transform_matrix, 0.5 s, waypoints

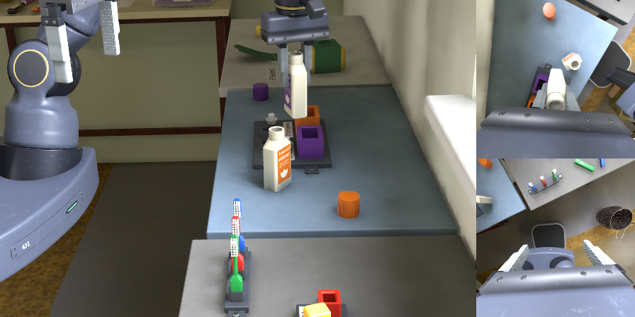R 376 -127 341, 0 0 -100, 0 -100 0, 110. L 532 285 190, 0 0 -100, -82 -58 0, 29. Camera 906 -938 625, -34 84 -42, 93 35 -4
right matrix: 1.000 0.000 -0.003 0.376 0.000 -1.000 0.000 -0.127 -0.003 0.000 -1.000 0.341; gripper: 0.110
left matrix: 0.578 -0.816 -0.001 0.532 -0.816 -0.578 -0.001 0.285 0.000 0.001 -1.000 0.190; gripper: 0.029

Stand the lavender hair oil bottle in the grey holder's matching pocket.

right matrix: 1.000 0.000 -0.003 0.376 0.000 -1.000 -0.001 -0.127 -0.003 0.001 -1.000 0.341
left matrix: 0.350 -0.937 -0.006 0.533 -0.937 -0.350 0.005 0.367 -0.007 0.003 -1.000 0.139; gripper: 0.024
